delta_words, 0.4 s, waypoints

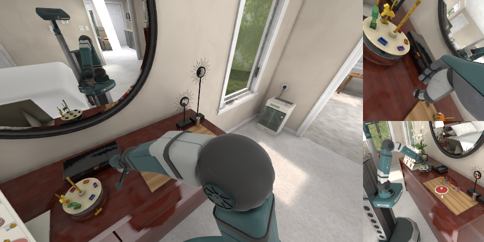R -275 566 360, -3 98 17, -88 -11 47, 27, tips 15 26 124, 21 68 126, 4 67 125. Base. Camera 675, 0 60 80, 100 0 0

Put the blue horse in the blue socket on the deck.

R right 72 up 15 away 130 tipaway 1 cw 15 tipleft 3 open 1t500500500i500500500m500500500 B500500500
